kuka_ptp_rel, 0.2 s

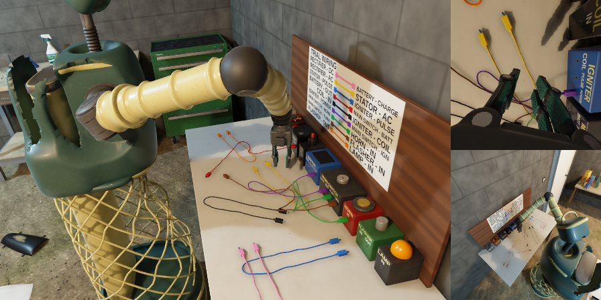R joints 115 33 45 111 -79 -55 0, 684 -136 99, 1 0 -100, 92 -40 1, 34. Torso joints 705. Base. Camera 356 -1246 850, 8 86 -51, 99 -14 -9

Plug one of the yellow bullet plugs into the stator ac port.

PTP_REL {A1 -1.99, A2 -4.11, A3 2.77, A4 -0.41, A5 -0.06, A6 -0.37, A7 -11.28}
